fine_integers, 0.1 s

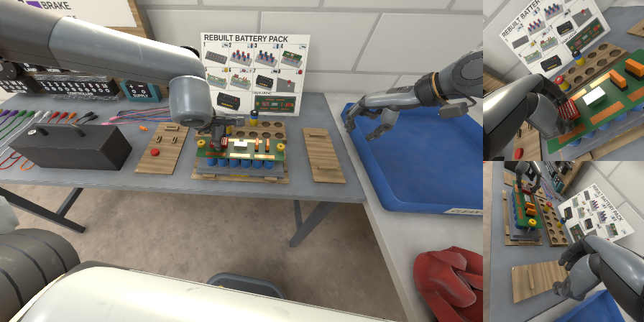R 526 -246 174, 0 0 -100, 63 78 0, 32, tips 16 22 123, 26 71 124, 6 71 124, -13 41 67. L 492 138 109, -1 -2 -100, -99 -11 2, 29, tips 17 -23 123, 26 -69 124, 6 -69 124, -14 -43 56. Base. Head 9 52. Camera 123 11 495, 61 10 -78, 16 -99 0
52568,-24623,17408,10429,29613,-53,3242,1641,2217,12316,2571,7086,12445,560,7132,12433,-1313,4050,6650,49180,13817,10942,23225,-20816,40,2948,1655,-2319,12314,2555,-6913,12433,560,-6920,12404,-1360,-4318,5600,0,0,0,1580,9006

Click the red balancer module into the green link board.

52666,-24601,17396,10432,29621,-63,3252,1653,2226,12318,2551,7082,12447,560,7122,12434,-1335,4065,6595,49138,13806,11129,23194,-20831,-28,1466,2094,-6024,10914,2361,-4978,11835,560,-5112,11713,-1344,-4275,5638,0,0,-3,1572,9004
